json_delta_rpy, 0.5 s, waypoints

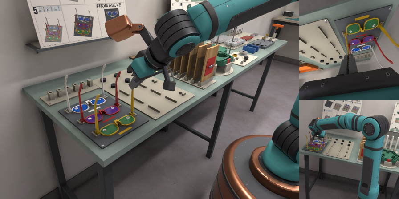R 721 89 888, 46 -39 -80, 65 76 1, 4. Camera 668 658 1173, 0 -86 -51, -100 -4 6

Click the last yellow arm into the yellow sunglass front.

{"arm": {"position": {"x": -0.1, "y": 0.2, "z": -6.3}, "rotation": {"roll": 0.1, "pitch": 0.0, "yaw": 0.0}, "grip": 0.00}}
